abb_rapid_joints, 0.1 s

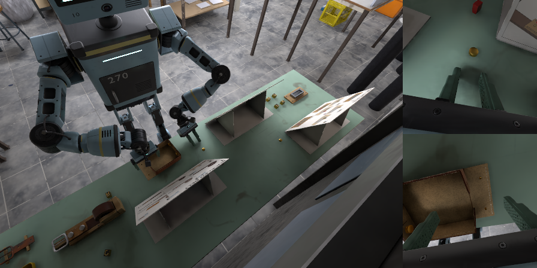R joints 89 26 -100 98 76 -76 -114, 428 -91 877, 0 0 -100, 16 -99 0, 109. L joints 80 33 -124 116 4 -88 -53, 418 197 816, 74 20 -64, 26 -97 0, 32. Torso joints 499. Base. Camera 928 -102 1795, -46 30 -83, 50 86 3
T_ROB_R: MoveAbsJ [89.1,25.6,-100.3,97.7,76.0,-76.3,-114.1], vmax, fine, tool0;
T_ROB_R: g_MoveTo 108.8;
T_ROB_L: MoveAbsJ [80.4,33.3,-124.4,115.5,4.4,-87.6,-52.5], vmax, fine, tool0;
T_ROB_L: g_MoveTo 32.0;
Set_torso [498.9];
Set_base [0.0,0.0,0.0];

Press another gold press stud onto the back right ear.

T_ROB_R: MoveAbsJ [88.9,25.5,-100.4,97.7,76.0,-76.2,-114.1], vmax, fine, tool0;
T_ROB_L: MoveAbsJ [83.0,34.3,-124.2,120.9,6.6,-90.5,-52.9], vmax, fine, tool0;
T_ROB_L: g_MoveTo 40.4;
Set_torso [499.9];
Set_base [0.0,-0.1,0.0];
